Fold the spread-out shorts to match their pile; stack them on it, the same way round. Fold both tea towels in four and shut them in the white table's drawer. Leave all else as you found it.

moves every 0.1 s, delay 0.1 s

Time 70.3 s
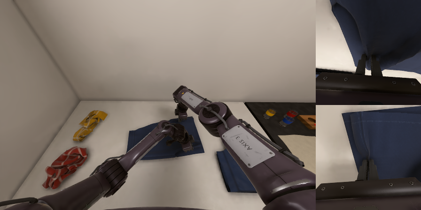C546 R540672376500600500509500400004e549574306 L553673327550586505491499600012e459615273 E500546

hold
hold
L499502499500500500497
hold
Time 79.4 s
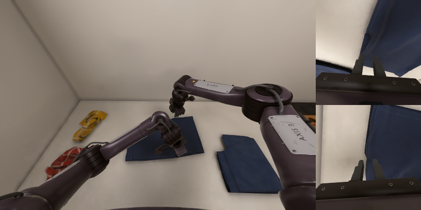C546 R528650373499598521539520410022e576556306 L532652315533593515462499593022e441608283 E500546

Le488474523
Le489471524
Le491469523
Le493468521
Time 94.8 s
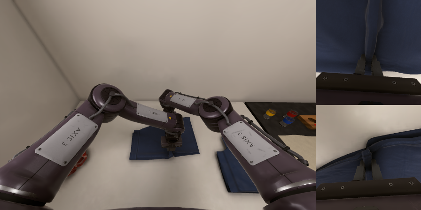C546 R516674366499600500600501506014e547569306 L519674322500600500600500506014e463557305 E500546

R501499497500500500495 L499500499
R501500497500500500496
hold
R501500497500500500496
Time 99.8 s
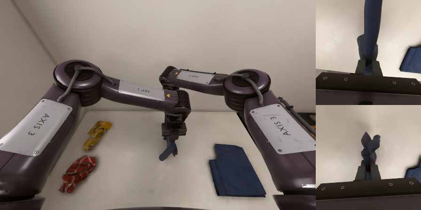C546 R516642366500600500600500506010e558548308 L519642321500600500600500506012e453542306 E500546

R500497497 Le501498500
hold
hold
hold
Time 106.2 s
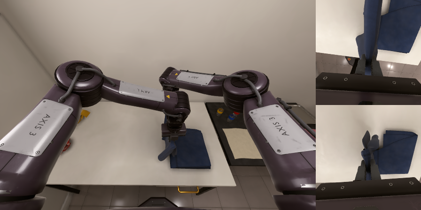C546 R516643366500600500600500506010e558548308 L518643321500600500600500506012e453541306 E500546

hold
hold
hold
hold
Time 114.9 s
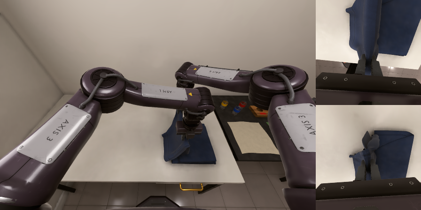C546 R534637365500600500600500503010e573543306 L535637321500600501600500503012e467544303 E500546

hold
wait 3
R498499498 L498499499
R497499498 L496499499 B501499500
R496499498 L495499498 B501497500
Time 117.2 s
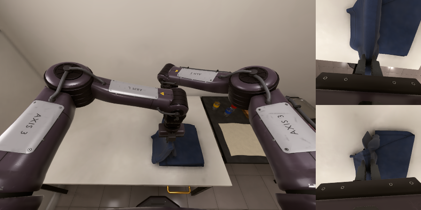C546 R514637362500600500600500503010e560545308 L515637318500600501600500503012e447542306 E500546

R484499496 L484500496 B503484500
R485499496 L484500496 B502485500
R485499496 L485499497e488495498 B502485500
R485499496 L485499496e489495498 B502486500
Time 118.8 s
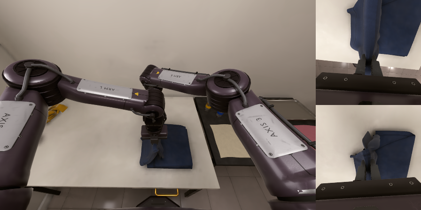C546 R495637359500600500600500503010e545546307 L497637315500600501600500503012e429539304 E500546

hold
hold
hold
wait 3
R495499498 L495499499
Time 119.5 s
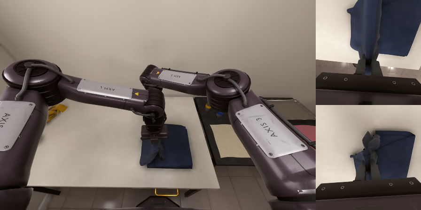C546 R495637359500600500600500503010e545546307 L497637315500600501600500503012e430539304 E500546

R489499499 L489499499
R484499500 L483499500
R482499500 L481499501
R485499499 L484499501
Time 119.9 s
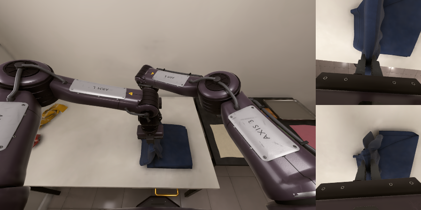C546 R490637359500600500600500503010e540547306 L491637315500600501600500503012e425539303 E500546

R490499499 L489499500
R496500499 L495500499
R500502498 L499502499
R506507498 L504507499
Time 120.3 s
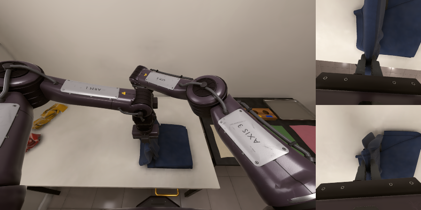C546 R486637360500600500600500503010e533549304 L487637316500600501600500503012e421539302 E500546

R509511498 L508511499
R511510498 L510510498
R512506497 L511506498
R513502497 L513503498
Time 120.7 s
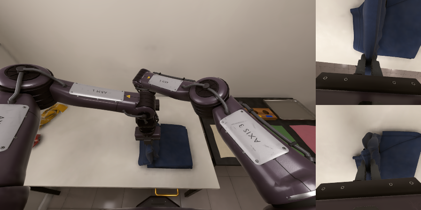C546 R488641360500600500600500503010e535551305 L489641315500600500600500503012e423542303 E500546

R514501497500501500500 L514501498
R516500497 L515501498
R517500497 L516501498
R517500497 L516500498
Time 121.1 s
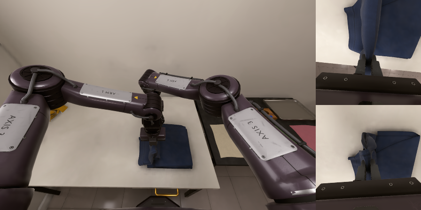C546 R495642359500600500600500502010e542550307 L496642315500600500600500503012e429543305 E500546

R517500497 L516500498
R516500497 L516500498
R515501498 L516500498
R515502498 L515501498
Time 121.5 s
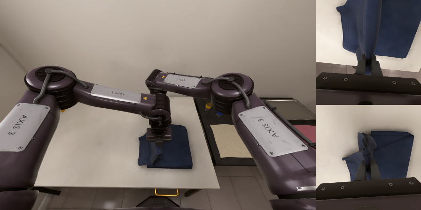C546 R501643359500600500600500502010e550549308 L502643315500600501600500503012e435544306 E500546

R514502497 L513503498
R513503497 L512504498e513501501
R513505498 L512505499
R513507498 L512506499
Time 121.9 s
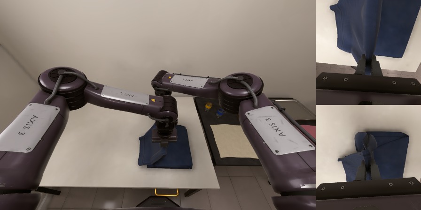C546 R507644359500600500600500502010e555549308 L508645315500600501600500503012e441545307 E500546

R513507498 L512507498
R512507498 L512508498
R511508498 L511508498
R508507498 L509506499
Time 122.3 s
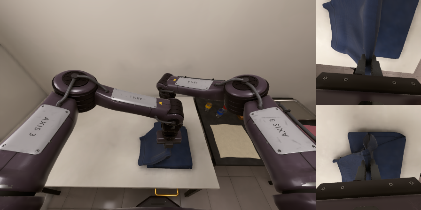C546 R513648359500600500600500502010e560551308 L514648315500600500600500503012e447548307 E500546

R506505498 L506505499
R503502498
hold
hold
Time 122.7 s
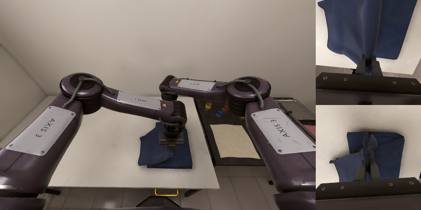C546 R515650359500600500600500502010e562552308 L516650315500600500600500503012e450549307 E500546

hold
hold
L500499499
R501499498 L501499500
hold
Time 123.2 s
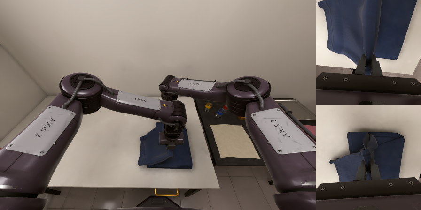C546 R515650359500600500600500502010e562552308 L516650315500600501600500503012e450549307 E500546

hold
L499499498
hold
hold
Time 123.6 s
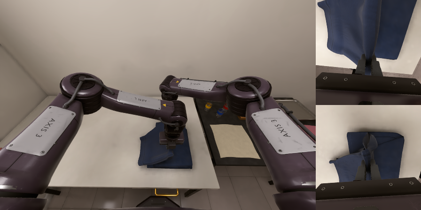C546 R515650359500600500600500502010e562552308 L516650315500600501600500503012e450549307 E500546

hold
hold
B500496500
B500486500
B500476500
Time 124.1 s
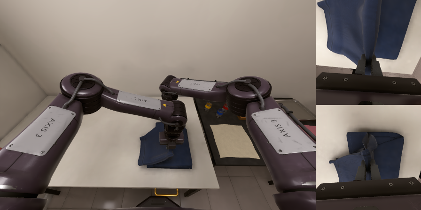C546 R516650359500600500600500502010e563552308 L517650315500600501600500503012e450549307 E500546

B500474500
B500482500
hold
hold
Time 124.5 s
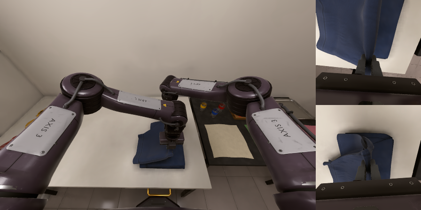C546 R514650359499600500600501502010e559552308 L515650315499600501600501503012e447549307 E500546

hold
L496499499500500499500
R503499499
hold
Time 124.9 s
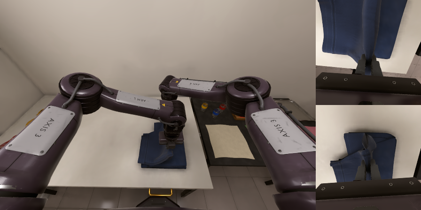C546 R515650359501600500600499503010e563552308 L516650315501600500600499503012e451549307 E500546

L503499499
hold
hold
hold
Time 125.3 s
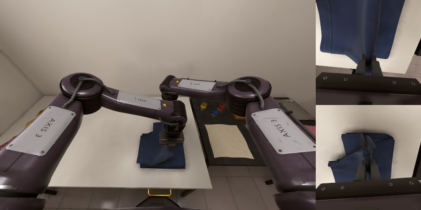C546 R515650359500600500600500502010e561552308 L516650315500600500600500503012e449549307 E500546

R501501498 L500502498
R504504498 L503505498
R507508498 L506508498
R508510498 L507510498
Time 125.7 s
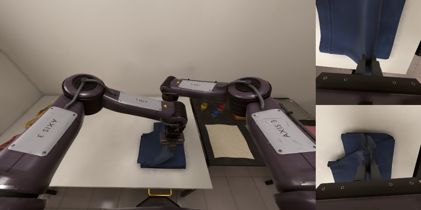C546 R516652359500600500600500502010e563553308 L517652315500600500600500503012e451550307 E500546

R508511497 L507511497
R507511497 L506511497
R506511497 L506511498
R507511498 L506511498
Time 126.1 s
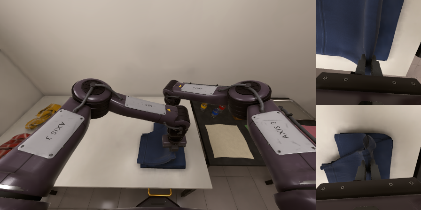C546 R519657358500600500600500502010e564555308 L520657314500600500600500503012e454554307 E500546

R508511498 L507511497
R508511497 L507511498
R508510497 L507511498
R507510498 L507510498
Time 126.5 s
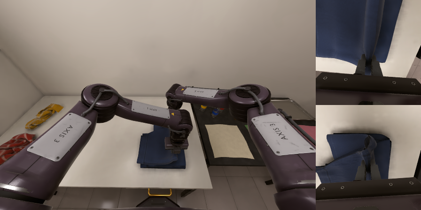C546 R523662358500600500600500502010e566558308 L524662314500600500600500503012e458557306 E500546

R507511498 L507510498
R507511498 L507511498
R508510498 L507511499
R508510498 L507510499
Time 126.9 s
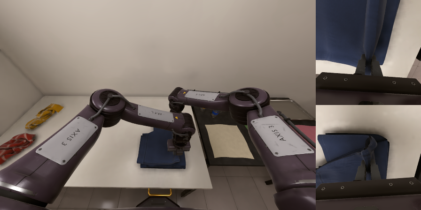C546 R526667358500600500600500502010e567561307 L527667314500600500600500503012e463561305 E500546

R508510498 L507510499
R507510498 L507510498
R506508498 L506508498
R504505499 L504505499
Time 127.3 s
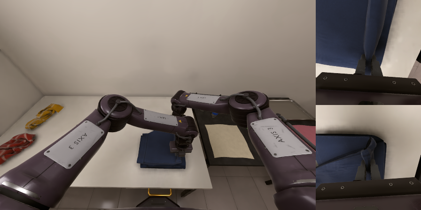C546 R530672358500600500600500502010e568563307 L530672314500600500600500503012e467565303 E500546

R502502499 L501502499
L500500498
hold
hold
hold
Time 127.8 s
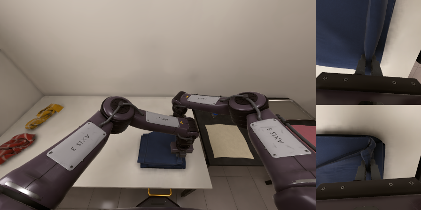C546 R531673358500600500600500502010e569564307 L532673314500600501600500503012e469566302 E500546

R502500497 L502501497
R504501496 L504502495
R506502496 L505502494
R506502496 L505501494
L503501495
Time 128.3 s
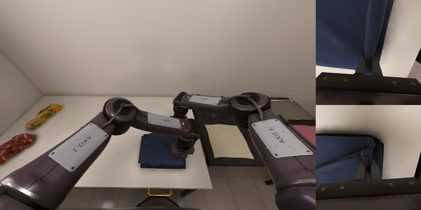C546 R532674357500600500600500502010e571564306 L533674313500600501600500503012e471567301 E500546

R500500498
hold
hold
hold
